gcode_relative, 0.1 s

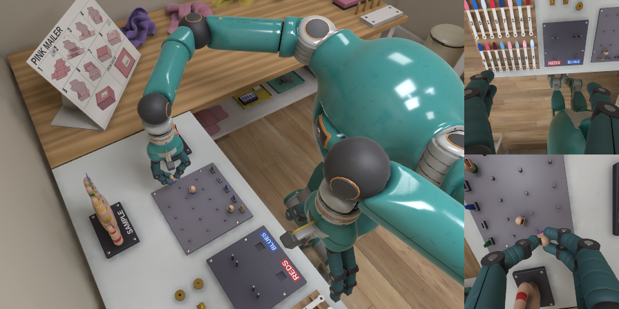R 545 -148 78, -2 11 -99, 100 -7 -2, 3, tips 0 -11 143, 12 11 146, -12 9 145. L 411 255 302, 0 0 -100, 0 -100 0, 126, tips 0 75 145, 12 -74 147, -12 -74 147. Base. Camera 641 397 851, -28 -55 -79, -90 44 1

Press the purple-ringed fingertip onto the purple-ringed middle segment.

T1 G91 G1 X-2.6 Y-12.0 Z18.9 A0.0 B-0.2 C0.2 S0.0
T1 M100 (index) 0.0 -1.0 -0.5
T1 M100 (middle) 0.0 -1.0 -0.5
